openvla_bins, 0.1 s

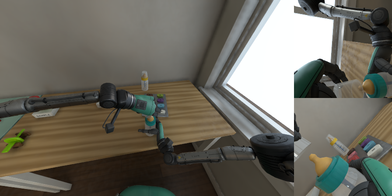R -8 145 579, -86 -28 42, 50 -59 64, 96, tips 15 -13 123, 21 105 124, 4 106 126, -13 107 122, -27 103 103. L 11 60 471, 18 16 97, -96 -20 21, 35, tips 15 -20 124, 24 -72 125, 7 -70 125, -10 -42 56, -22 -42 51. Base. Head 4 38. Camera 573, -1 -74 -67

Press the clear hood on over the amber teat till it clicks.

128 128 128 128 128 128 255 128 128 128 128 128 128 128 128 128 128 128 128 128 128 128 129 133 132 128 128 128 55 128 128 128 128 128 128 128 128 128 128 128 128 128 128 128 128 128 128 128 128
